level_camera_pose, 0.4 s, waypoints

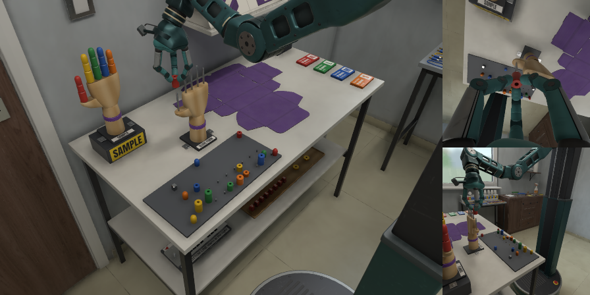R -137 508 891, 0 100 0, 81 0 59, 15, tips 0 -16 151, 14 8 152, -13 8 151. Base. Camera 790, 0 66 75, 100 1 0
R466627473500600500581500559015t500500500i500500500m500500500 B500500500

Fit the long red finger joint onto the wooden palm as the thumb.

R466637473500600500581500559001t500511494i485491491m515493492
